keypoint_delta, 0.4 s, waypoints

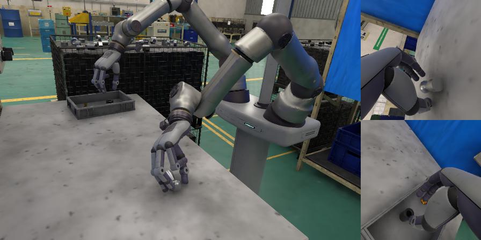R -273 307 1011, 0 100 0, -54 0 -84, 45, tips 16 21 137, 25 82 138, 6 82 138, -11 31 88. L 12 382 513, 31 80 -51, 60 25 76, 49, tips 14 -17 136, 25 -83 138, 5 -83 137, -11 -30 86. Camera 405, 3 39 92, 100 -6 0

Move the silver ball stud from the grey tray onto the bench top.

R500500500497500496502500504t500500500i500500500m500500500r500500500 L502477492503506519493515512t504502501i500500500m500500500r500500502
